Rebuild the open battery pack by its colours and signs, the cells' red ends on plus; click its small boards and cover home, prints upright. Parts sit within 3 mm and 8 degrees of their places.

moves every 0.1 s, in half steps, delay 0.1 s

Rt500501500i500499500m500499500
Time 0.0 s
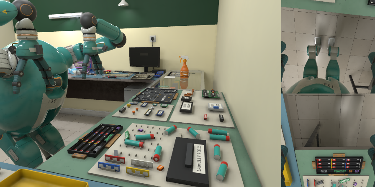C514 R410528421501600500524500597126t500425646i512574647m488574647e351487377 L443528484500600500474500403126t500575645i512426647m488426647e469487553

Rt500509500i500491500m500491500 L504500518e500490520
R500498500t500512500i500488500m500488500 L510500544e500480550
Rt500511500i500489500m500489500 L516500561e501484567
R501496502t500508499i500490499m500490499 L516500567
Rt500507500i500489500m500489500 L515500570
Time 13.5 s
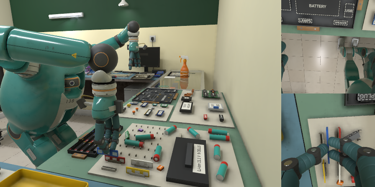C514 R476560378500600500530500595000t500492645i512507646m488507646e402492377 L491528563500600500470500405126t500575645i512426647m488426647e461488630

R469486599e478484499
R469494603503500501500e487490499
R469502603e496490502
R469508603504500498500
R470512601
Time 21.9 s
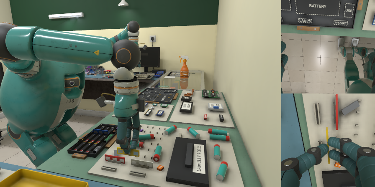C514 R487559375501600500530500595000t500492645i512507646m488507646e413492380 L491528563500600500470500405126t500575645i512426647m488426647e461488630

R425494583
R423500584504500500500
R423506584
R425514583e448490492
R428520580504500500500e456492495
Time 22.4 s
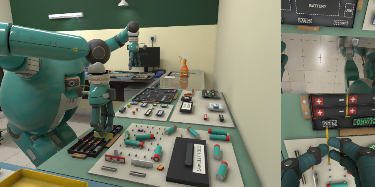C514 R467560398501600502530498595000t500492645i512507646m488507646e396489376 L491528563500600500470500405126t500575645i512426647m488426647e461488630

R440520568
R457520547
R476516526
R491508510
hold
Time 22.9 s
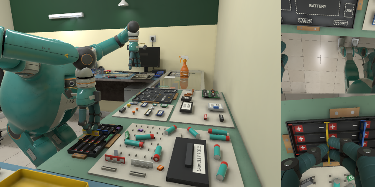C514 R457564409501600504531496595000t500492645i512507646m488507646e391489375 L491528563500600500470500405126t500575645i512426647m488426647e461488630

hold
R500504500
R498510501498500501500
R498516501
R500520500
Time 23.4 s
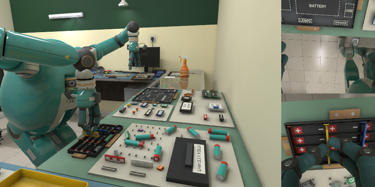C514 R457566410501600503530497595000t500492645i512507646m488507646e392490375 L491528563500600500470500405126t500575645i512426647m488426647e461488630

R500522500498500501500
R500520500
R500514500
R500510500
hold
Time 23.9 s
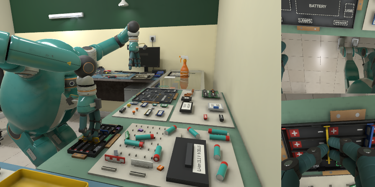C514 R457571409500600502530498595000t500492645i512507646m488507646e393491375 L491528563500600500470500405126t500575645i512426647m488426647e461488630

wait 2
Rt500506497i500495498m500495498
Rt500501500i500499500m500499500
Rt500498500i500502500m500502500
Rt500497500i500503500m500503500
Rt500496500i500504500m500504500
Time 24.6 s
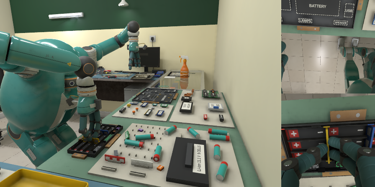C514 R457571410500600502530498595001t500490645i512509646m488509646e394491375 L491528563500600500470500405126t500575645i512426647m488426647e461488630

Ri500504500m500504500
Rt500497500
Rt500498500i500502500m500502500
Rt500498500
Ri500501500m500501500
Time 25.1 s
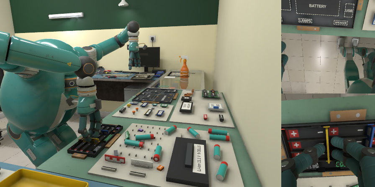C514 R457571410500600502530498595010t500486645i512513646m488513646e393491375 L491528563500600500470500405126t500575645i512426647m488426647e461488630

R500494500
R500482500
R509470492
R529458476497500499500
R552456460
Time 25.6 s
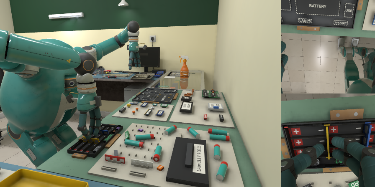C514 R458566408500600502530498595011t500485645i512514646m488514646e393490375 L491528563500600500470500405126t500575645i512426647m488426647e461488630

R567464444
R578474435e551496511
R582486433498500501500e558498514
R582494433e566506517
R581502432e570512520
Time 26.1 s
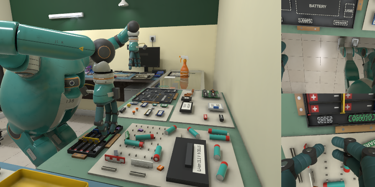C514 R478558392500600501530499595011t500485645i512514646m488514646e407490378 L491528563500600500470500405126t500575645i512426647m488426647e461488630

R581508432497500499500
R578516435
R565522445
R547520462
R525514478
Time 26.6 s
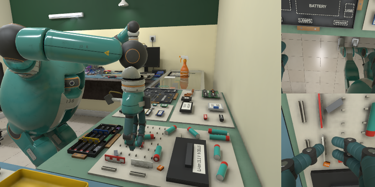C514 R498562375500600501530500595011t500485645i512514646m488514646e425496385 L491528563500600500470500405126t500575645i512426647m488426647e461488630

R509506492
R501502497
hold
hold
R502512499
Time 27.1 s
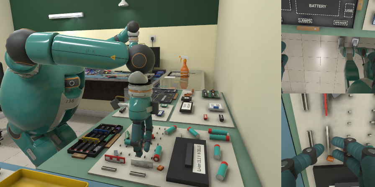C514 R500563373500600500530500595011t500485645i512514646m488514646e427497386 L491528563500600500470500405126t500575645i512426647m488426647e461488630

R504522498
R504526498
R503526497
R500522500
R500516500
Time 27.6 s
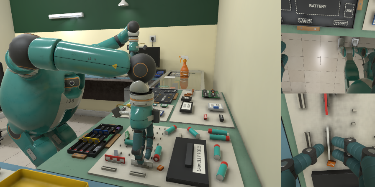C514 R500570372500600500531500595011t500485645i512514646m488514646e428500386 L491528563500600500470500405126t500575645i512426647m488426647e461488630

R500508500
hold
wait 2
Rt500505500i500495500m500496500
hold
Rt500505500m500496500
